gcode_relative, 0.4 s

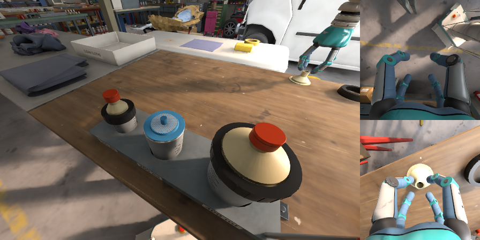R 407 -661 56, 1 0 -100, -90 44 -1, 39, tips 0 -26 123, 27 0 123, 0 27 123, -26 0 123. L 350 380 217, 0 0 -100, 0 -100 0, 58, tips 0 35 123, 35 0 123, 0 -36 123, -36 0 123. Base. Head -21 46. Camera 151 -29 248, 65 -25 -72, -36 -93 0

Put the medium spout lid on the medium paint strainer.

T1 G91 G1 X-0.2 Y0.1 Z-14.7 A0.0 B0.0 C0.0 S3.1
T1 M100 (thumb) 0.0 7.9 -0.3
T1 M100 (index) -8.5 0.0 -0.6
T1 M100 (middle) 0.0 -8.2 -0.7
T1 M100 (ring) 7.8 0.0 -0.6
T2 G91 G1 X0.0 Y0.0 Z0.0 A0.0 B0.0 C0.0 S58.0
